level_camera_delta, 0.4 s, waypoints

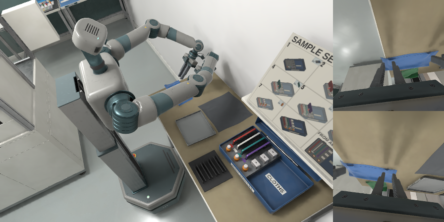R -3 1030 1003, -58 77 -27, 41 -1 -91, 26. L -76 1031 1165, -58 77 -26, 41 0 -91, 26. Base. Camera 1078, -14 77 63, 98 18 0

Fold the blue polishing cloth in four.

R516473504508501484500 L514475509504499485500
